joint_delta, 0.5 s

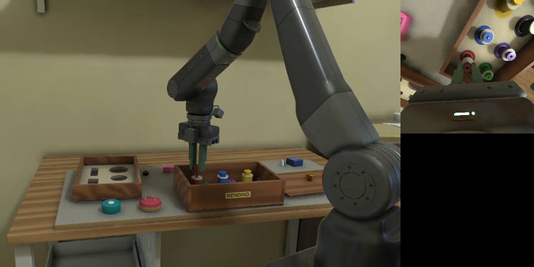R joints -12 40 87 0 53 79, 562 37 94, 0 0 -100, -92 -39 0, 19. Torso joints 453. Base. Camera -307 580 421, 82 -52 -22, -53 -85 4

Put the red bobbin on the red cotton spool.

R499517509500473501490 B500500500
